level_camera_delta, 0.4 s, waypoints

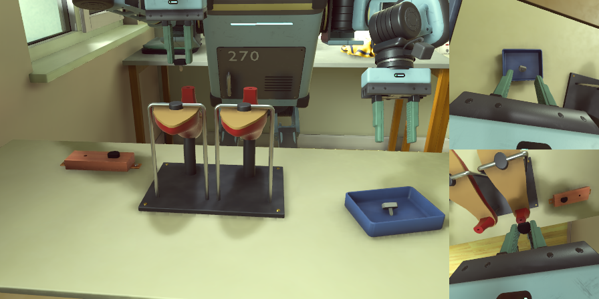R -92 170 841, 1 100 0, -99 1 13, 26. L 307 292 703, -4 87 -48, -100 0 8, 46. Base. Camera 436, -1 41 91, 100 1 0

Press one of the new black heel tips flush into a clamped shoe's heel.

R507509498500500500495 L500500500500500500500 B500500500
